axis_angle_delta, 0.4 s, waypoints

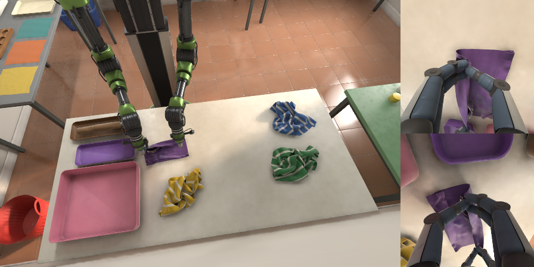R 516 -96 61, -14 0 -99, -99 0 14, 0, tips 0 -5 142, 12 6 144, -12 7 144. L 498 108 46, -14 0 -99, 99 1 -14, 0, tips 0 5 142, 12 -6 145, -12 -6 144. Base. Camera 960 175 1057, -44 5 -90, 14 99 -1

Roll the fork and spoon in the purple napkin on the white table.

right position: 1.4 0.2 -1.5; rotation: 0.15 0.99 0.00 0.5; thumb: 0.0 0.7 -0.3; index: 0.0 -0.6 -0.2; middle: 0.0 -0.6 -0.2
left position: 1.1 0.2 -1.4; rotation: 0.29 0.96 -0.01 0.5; thumb: 0.0 -0.7 -0.3; index: 0.0 0.6 -0.2; middle: 0.0 0.6 -0.2
base: 0.0 0.0 0.0
